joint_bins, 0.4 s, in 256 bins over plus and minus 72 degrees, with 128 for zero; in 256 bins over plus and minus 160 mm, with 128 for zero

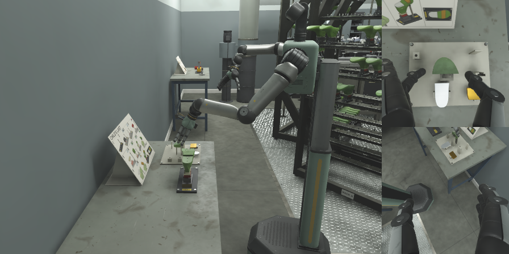R joints 95 78 -95 110 -60 27 141, 498 -286 331, 13 61 -78, 98 -20 1, 126, tips 0 -75 145, 23 74 147, 0 74 147, -23 74 147. L joints 35 21 -30 76 -48 -66 173, 695 214 111, 46 9 -88, 17 -98 -1, 80, tips 0 50 145, 23 -101 131, 0 -48 147, -23 -103 129. Torso joints 926. Base. Camera 98 1875 773, 29 -90 -32, -95 -30 -1

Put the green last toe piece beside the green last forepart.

128 128 128 128 128 128 128 255 128 128 128 128 128 128 128 128 128 128 128 128 125 124 125 124 152 123 121 162 128 128 128 128 128 128 128 128 128 128 128 128 128 128 128 128
